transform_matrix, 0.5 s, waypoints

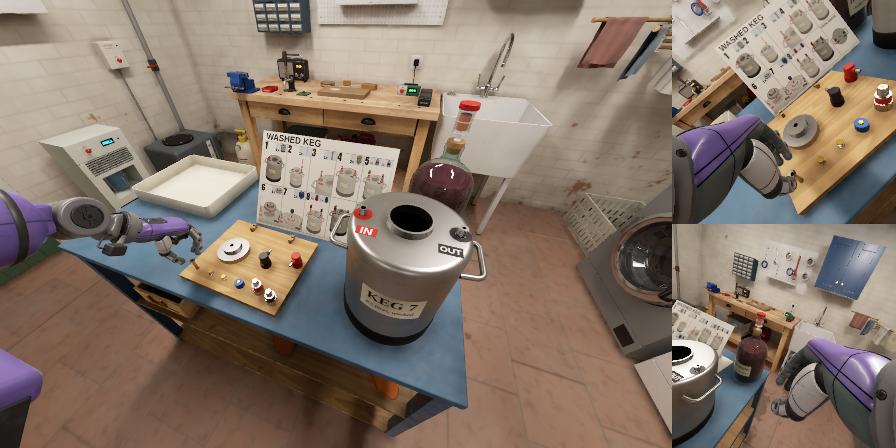R 435 -314 392, 17 32 -93, 97 10 21, 20, tips 15 29 125, 24 64 125, 6 64 125, -10 40 66. L 407 503 77, 0 0 -100, -98 19 0, 23, tips 15 -28 125, 24 -66 126, 6 -66 125, -10 -40 66. Base. Head 18 43. Camera 176 26 523, 70 23 -68, 32 -95 0
right matrix: -0.161 0.972 0.173 0.435 0.942 0.099 0.320 -0.314 0.294 0.214 -0.932 0.392; gripper: 0.020; thumb: 0.015 0.029 0.125; index: 0.024 0.064 0.125; middle: 0.006 0.064 0.125; ring: -0.010 0.040 0.066
left matrix: -0.194 -0.981 0.002 0.407 -0.981 0.194 0.000 0.503 -0.001 -0.002 -1.000 0.077; gripper: 0.023; thumb: 0.015 -0.028 0.125; index: 0.024 -0.066 0.126; middle: 0.006 -0.066 0.125; ring: -0.010 -0.040 0.066
base: 0.000 0.000 0.000
head: 0.322 0.743

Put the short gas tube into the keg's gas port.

right index: 0.023 0.065 0.125
left matrix: -0.194 -0.981 0.002 0.407 -0.981 0.194 0.000 0.503 -0.001 -0.002 -1.000 0.047; gripper: 0.024
